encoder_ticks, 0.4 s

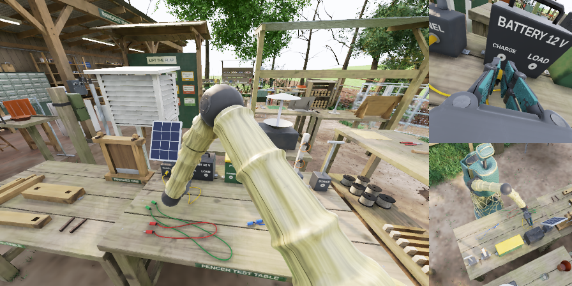R joints 123 -12 27 104 -129 -66 -28, 846 32 70, 89 -29 -36, -31 -95 0, 13. Torso joints 596. Head -10 26. Camera 141 -15 656, 89 -15 -44, -17 -99 0
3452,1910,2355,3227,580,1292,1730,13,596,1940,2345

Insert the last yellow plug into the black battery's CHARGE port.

3448,1925,2337,3210,536,1330,1723,6,595,1941,2345
